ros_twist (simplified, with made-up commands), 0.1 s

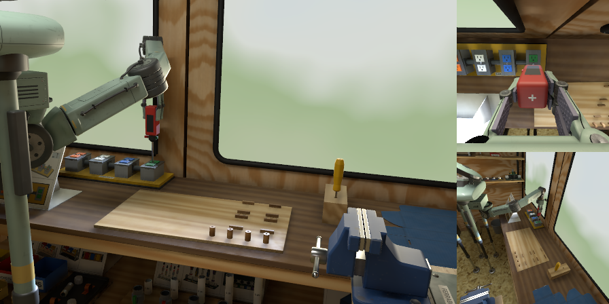R 812 107 262, 1 1 -100, 31 -95 -1, 41. Base. Camera -408 -946 529, 84 49 -24, 52 -85 4

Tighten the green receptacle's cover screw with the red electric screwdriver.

twist: {linear: {x: 0.000, y: 0.000, z: 0.000}, angular: {x: 0.00, y: 0.00, z: 0.00}}
gripper: {position: 0.030}
cmd_vel: {linear: {x: 0.000, y: 0.000}, angular: {z: 0.00}}
